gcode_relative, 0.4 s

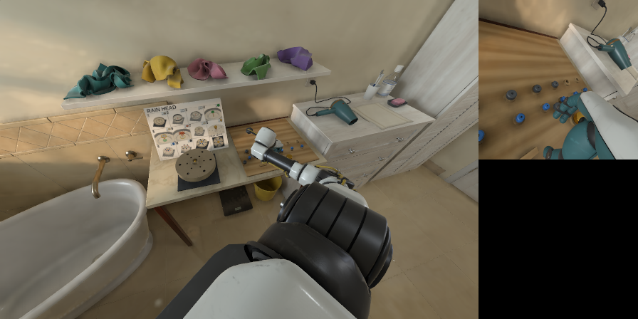R 340 -625 922, 0 0 -100, 6 -100 0, 46, tips 15 16 124, 23 78 126, 6 78 125, -10 40 66, -21 39 60. Base. Head -47 48. Camera 44 -64 1558, 46 -49 -74, -73 -68 0

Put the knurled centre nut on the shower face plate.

G91 G1 X-53.5 Y-67.3 Z-11.7 A0.1 B-0.2 C-2.0 S46.4
